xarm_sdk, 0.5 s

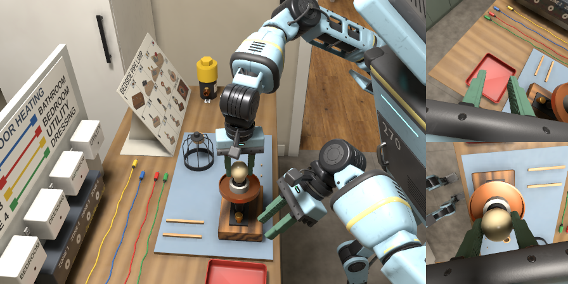R 526 -20 220, 1 0 -100, 99 -11 1, 43. L 506 177 240, 70 7 -71, 9 -100 0, 35. Base. Camera 680 699 927, -10 -76 -64, -99 16 -4
right.set_servo_cartesian([526.4, -20.1, 220.0, 179.7, 0.2, 83.5])
right.set_gripper_position(335)
left.set_servo_cartesian([506.5, 177.5, 239.6, -179.6, -44.9, 5.0])
left.set_gripper_position(271)
base.move(0.0, 0.0, 0.0)

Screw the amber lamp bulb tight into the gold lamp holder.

right.set_servo_cartesian([526.6, -20.3, 222.5, 179.7, 0.3, 105.6])
right.set_gripper_position(414)
left.set_servo_cartesian([506.3, 177.4, 239.3, -179.6, -44.9, 5.0])
